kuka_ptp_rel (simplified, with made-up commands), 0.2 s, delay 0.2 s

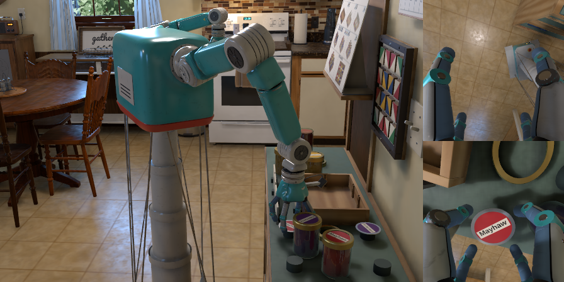R joints 18 112 -84 110 -80 23 -37, 149 -613 51, 0 1 -100, -83 -56 -1, 77, tips 0 -45 123, 45 0 123, 0 45 123, -45 0 123. L joints 59 76 -39 116 -82 105 -5, 390 341 319, 0 0 -100, 53 -85 0, 126, tips 0 73 123, 73 0 123, 0 -73 123, -73 0 123. Torso joints 579. Base. Camera -526 -1585 687, 39 86 -32, 91 -42 -2

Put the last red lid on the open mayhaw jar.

R: PTP_REL {A1 -0.03, A2 -0.32, A3 0.01, A4 -0.33, A5 -0.01, A6 -0.01, A7 -0.03}
R: GRIP(74.4)
